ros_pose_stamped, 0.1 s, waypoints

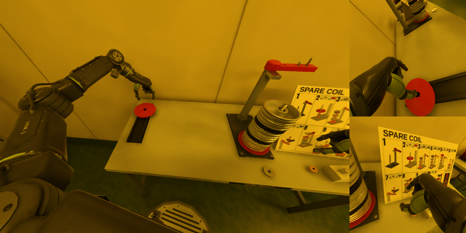R 477 -421 135, 27 31 -91, 88 -47 10, 29, tips 15 16 124, 15 77 126, 6 43 74, -10 41 66, -22 40 59. L 549 328 133, -6 -3 -100, -40 92 0, 43, tips 15 -7 124, 14 -86 126, 7 -44 74, -10 -40 66, -21 -39 60. Base. Head 17 45. Camera 99 24 515, 67 21 -71, 30 -95 0
right_pose: {position: {x: 0.4772, y: -0.4211, z: 0.1351}, orientation: {x: -0.834, y: -0.511, z: -0.199, w: 0.062}}
right_gripper: {position: 0.0289}
right_thumb: {thumb_x: 0.0150, thumb_y: 0.0163, thumb_z: 0.1245}
right_index: {index_x: 0.0149, index_y: 0.0771, index_z: 0.1256}
right_middle: {middle_x: 0.0065, middle_y: 0.0433, middle_z: 0.0740}
right_ring: {ring_x: -0.0098, ring_y: 0.0406, ring_z: 0.0664}
right_little: {little_x: -0.0218, little_y: 0.0395, little_z: 0.0591}
left_pose: {position: {x: 0.5493, y: 0.3279, z: 0.1334}, orientation: {x: 0.204, y: -0.978, z: 0.008, w: 0.032}}
left_gripper: {position: 0.0430}
left_thumb: {thumb_x: 0.0149, thumb_y: -0.0070, thumb_z: 0.1245}
left_index: {index_x: 0.0145, index_y: -0.0864, index_z: 0.1256}
left_middle: {middle_x: 0.0067, middle_y: -0.0437, middle_z: 0.0740}
left_ring: {ring_x: -0.0097, ring_y: -0.0400, ring_z: 0.0661}
left_little: {little_x: -0.0211, little_y: -0.0394, little_z: 0.0597}
base: {forward: 0.0000, left: 0.0000, turn_left: 0.000}
head: {pan: 0.302, tilt: 0.792}

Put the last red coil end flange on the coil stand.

right_pose: {position: {x: 0.4773, y: -0.4212, z: 0.1341}, orientation: {x: -0.835, y: -0.511, z: -0.195, w: 0.062}}
right_gripper: {position: 0.0293}
right_thumb: {thumb_x: 0.0153, thumb_y: 0.0162, thumb_z: 0.1244}
right_index: {index_x: 0.0149, index_y: 0.0770, index_z: 0.1256}
right_middle: {middle_x: 0.0065, middle_y: 0.0434, middle_z: 0.0732}
right_ring: {ring_x: -0.0098, ring_y: 0.0406, ring_z: 0.0666}
right_little: {little_x: -0.0214, little_y: 0.0395, little_z: 0.0582}
left_pose: {position: {x: 0.5476, y: 0.4006, z: 0.0834}, orientation: {x: 0.186, y: -0.982, z: 0.007, w: 0.021}}
left_gripper: {position: 0.0437}
left_thumb: {thumb_x: 0.0149, thumb_y: -0.0062, thumb_z: 0.1245}
left_index: {index_x: 0.0144, index_y: -0.0864, index_z: 0.1256}
left_middle: {middle_x: 0.0067, middle_y: -0.0437, middle_z: 0.0741}
left_ring: {ring_x: -0.0098, ring_y: -0.0408, ring_z: 0.0653}
left_little: {little_x: -0.0209, little_y: -0.0394, little_z: 0.0598}
base: {forward: 0.0001, left: -0.0006, turn_left: 0.000}
